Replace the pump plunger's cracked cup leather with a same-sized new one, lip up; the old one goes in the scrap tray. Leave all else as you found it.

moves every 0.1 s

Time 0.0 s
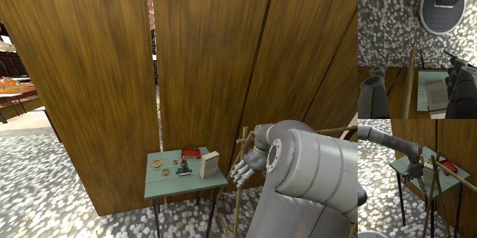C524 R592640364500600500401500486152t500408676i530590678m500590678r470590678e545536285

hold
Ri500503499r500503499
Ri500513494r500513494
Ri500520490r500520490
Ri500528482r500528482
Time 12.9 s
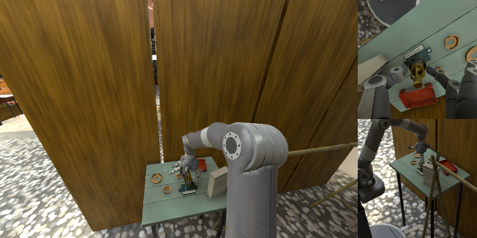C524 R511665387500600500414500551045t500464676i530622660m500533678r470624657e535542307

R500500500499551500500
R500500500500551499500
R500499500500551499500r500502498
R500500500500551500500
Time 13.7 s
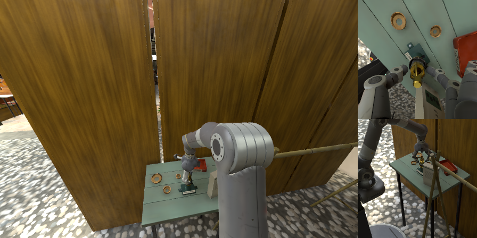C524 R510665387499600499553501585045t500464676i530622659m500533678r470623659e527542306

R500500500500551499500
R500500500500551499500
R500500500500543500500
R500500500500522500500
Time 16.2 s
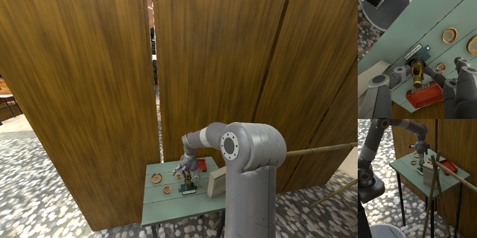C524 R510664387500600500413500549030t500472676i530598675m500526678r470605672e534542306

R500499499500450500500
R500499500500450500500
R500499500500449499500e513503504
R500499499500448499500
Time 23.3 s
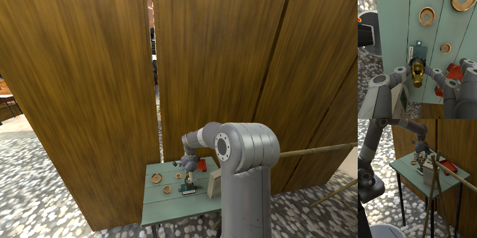C524 R511664387500600500468500595029t500473676i530607670m500525678r470606671e529541305

R500500500500451500500i500492505r500496502e511501503
R500499499500451500500i500492505r500495503
R500499499499451500500
R500500499499451500500i500496502r500495502
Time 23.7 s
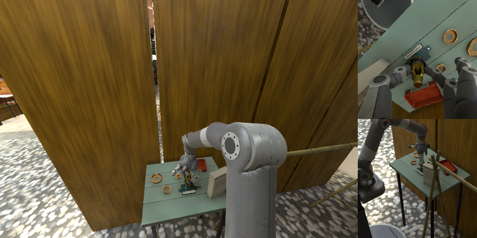C524 R511664387500600500411500546029t500473676i530599675m500526678r470602673e534542306

R500500499500451500500
R500499499500450500500
R500499499500449500500i500499500r500496502
R500500499500449500500
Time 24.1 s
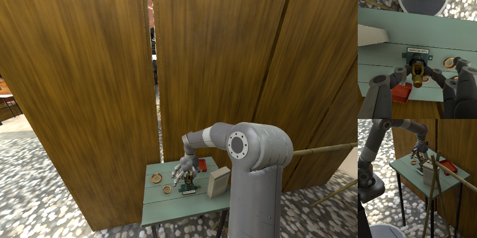C524 R510664387500600500405500469029t500473676i530596676m500526678r470597675e538543307

R501499499500449500500i500498500r500496502
R501499499500448500500
R501500499500448499500e514504503
R501499499500448499500
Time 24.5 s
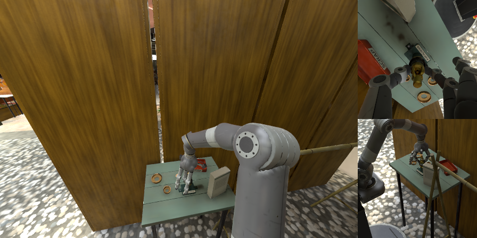C524 R510664387500600500457500410029t500473676i530595676m500525678r470595676e543544308

R501499499500449500500
R501500499500457500500
R501499499500477500500
hold
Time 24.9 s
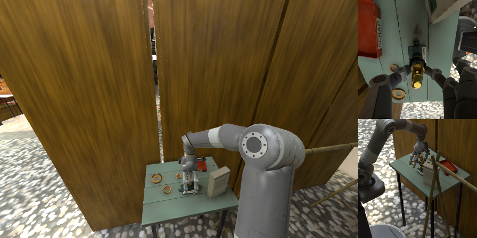C524 R510664387500600500506500400029t500473676i530595676m500525678r470595676e548546309

hold
R501500499500502500500t500513495m500480493
R501500499500504500500t500506499m500492498
R501499499500505500500t500499500m500501500
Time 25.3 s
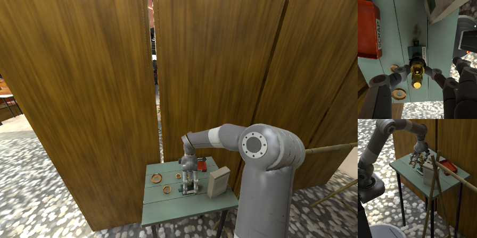C524 R510664387500600500503500400030t500472676i530595676m500526678r470595676e548546309

R501500500500509500500t500498500m500502500
R501500500500526500500t500497500m500503500
R501500500500544500500t500497500m500504500
R500500500500550500500t500493500i500512494m500507500r500512494
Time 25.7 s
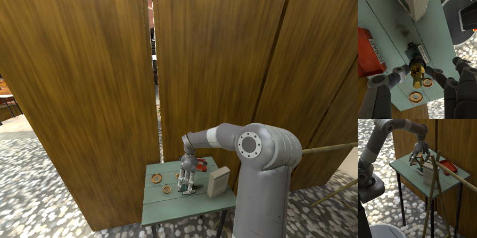C524 R511664387500600500456500410037t500469677i530595676m500530678r470595676e545545309

R500500500500551500500t500494499i500520489r500517491
R500500500500551500500t500496499m500503499r500517490
R500499500500551500500i500515490m500501500r500515489
R500499500500551500500i500512491r500513490
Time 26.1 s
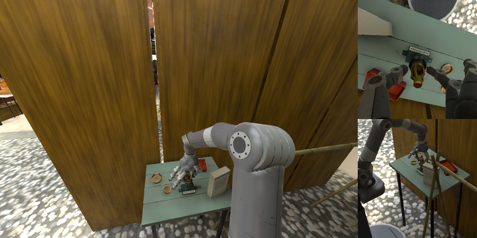C524 R511664387500600500405500468046t500464676i530616664m500534678r470615665e539543307

R500500500500551500500i500510492r500511491
R500500500500551500500r500507494
R500500499500551500500r500504497
R500500499500551500500
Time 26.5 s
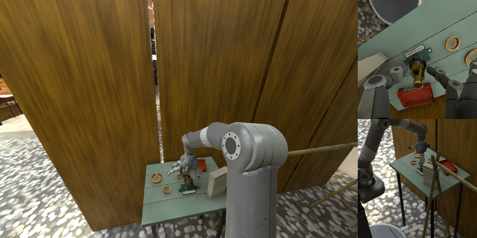C524 R511664387500600500411500546047t500464676i530624657m500534678r470625657e534542306

R500500500500550500500
R500500500500550500500
R500500500500551500500
R500499500500551500500
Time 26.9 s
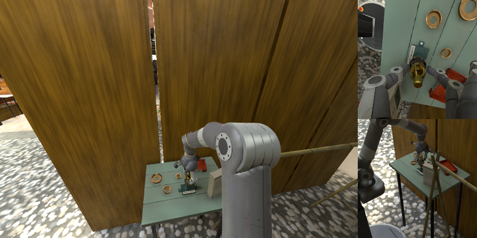C524 R511664387500600500471500596047t500464676i530624657m500534678r470625657e530542306

R500499500500550500500
R500500500500550500500e496499499
R500500500500551500500
R500500500500551500500
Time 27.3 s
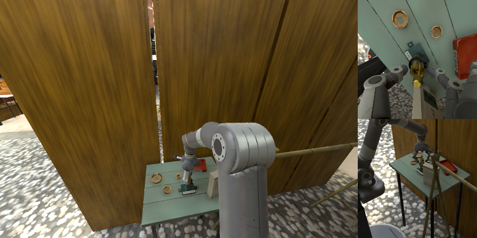C524 R511664387500600500548500588047t500464676i530624657m500534678r470625657e527541305

R499500500500551500500
R500500500500551500500
R500500500500547500500
R500500500500528499500
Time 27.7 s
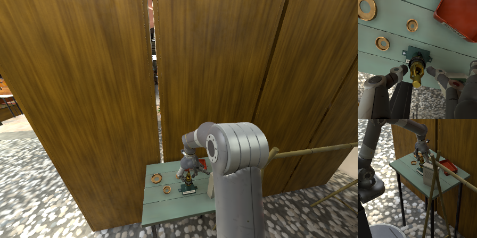C524 R511664387500600500594500534047t500464676i530624657m500534678r470625657e524541305

R500500500500509499500
hold
hold
R500500500501498501500t500504500m500495500
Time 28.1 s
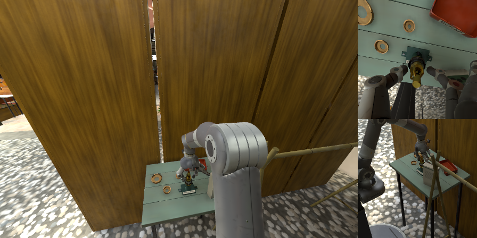C524 R511664387500600500595500531047t500464676i530624657m500534678r470625657e523541305

R499500500501497501500t500512500m500488500
R500500499500499500500m500488500
R500500499500498500500t500512500m500487500
R500500500500480500500t500501499m500495498
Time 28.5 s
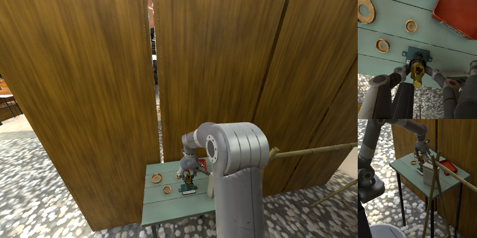C524 R510664387500600501593500538031t500472677i530624657m500527680r470625657e524541304

R501501500500460500500t500506497i500495504m500486494r500497503
R500501500500452500500t500512495i500493506m500478491r500493506
R500500500500451500500t500514495i500492506m500477491r500491508
R500500499500451500500t500515496i500492506r500492506
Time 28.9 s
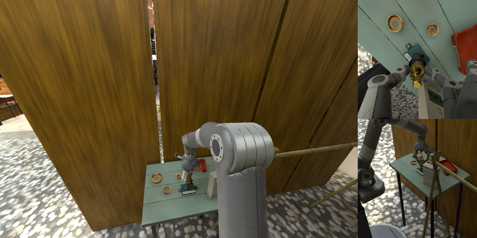C524 R511664387500600500543500590030t500472675i530617663m500525678r470618663e526541305

R500499499500450500500i500492506r500492506
R500499499500450500500t500514496i500492505m500477492r500493505
R500500500500451500500i500492505r500497502
R500499500500451500500i500492505e511501501
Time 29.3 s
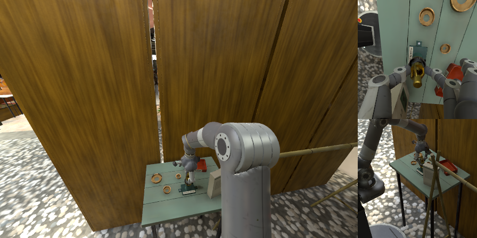C524 R510664387500600500468500595030t500472676i530608669m500526678r470606671e529541306

R500499500500450500500i500492505
R500500500500451500500i500492505
R500500499500451500500i500492504
R500499499500450500500
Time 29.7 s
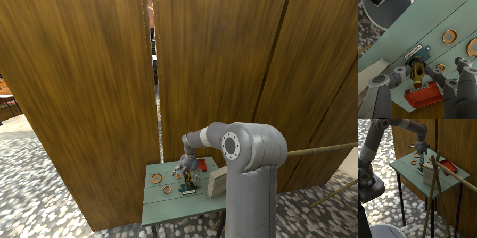C524 R510664387500600500411500545030t500472676i530598675m500526678r470605672e534542306

R500500499500450500500
R500500499500451500500i500497501
R500499499500451500500
R500500500500451500500
